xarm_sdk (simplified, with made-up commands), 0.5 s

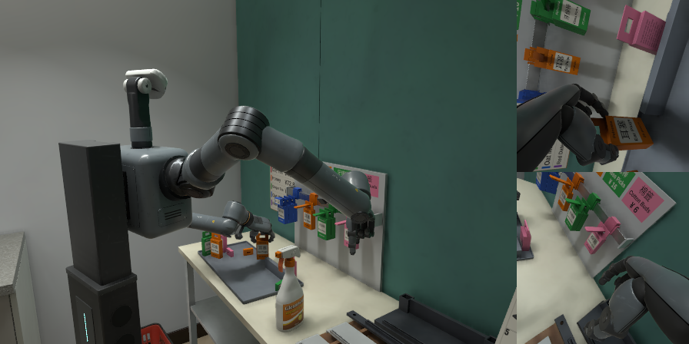R 398 -543 261, 0 0 -100, 98 17 0, 43, tips 17 6 124, 27 86 125, 6 44 75, -13 40 67. L 543 -55 114, 45 36 -82, -74 67 -11, 31, tips 16 -12 124, 26 -75 125, 6 -44 69, -13 -40 61. Base. Camera -526 -975 667, 74 65 -18, 66 -75 -2
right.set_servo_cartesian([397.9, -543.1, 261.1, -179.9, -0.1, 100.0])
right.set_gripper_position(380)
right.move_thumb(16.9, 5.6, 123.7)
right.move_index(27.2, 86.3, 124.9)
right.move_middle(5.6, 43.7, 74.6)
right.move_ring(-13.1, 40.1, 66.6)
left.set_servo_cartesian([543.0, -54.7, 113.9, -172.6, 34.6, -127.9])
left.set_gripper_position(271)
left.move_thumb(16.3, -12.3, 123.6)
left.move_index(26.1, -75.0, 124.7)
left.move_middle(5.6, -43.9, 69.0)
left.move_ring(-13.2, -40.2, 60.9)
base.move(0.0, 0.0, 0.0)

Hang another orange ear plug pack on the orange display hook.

right.set_servo_cartesian([397.7, -543.1, 261.1, -179.9, -0.1, 100.0])
right.set_gripper_position(381)
right.move_thumb(17.0, 5.7, 123.7)
right.move_index(27.5, 86.0, 124.8)
right.move_middle(5.6, 43.7, 74.7)
right.move_ring(-13.3, 40.0, 65.9)
left.set_servo_cartesian([543.5, -108.8, 196.8, -172.7, 34.7, -159.6])
left.set_gripper_position(139)
left.move_thumb(18.2, -23.5, 122.8)
left.move_index(25.1, -65.0, 123.6)
left.move_middle(5.6, -44.0, 63.6)
left.move_ring(-13.3, -41.5, 56.7)
base.move(-0.1, 0.0, 0.0)
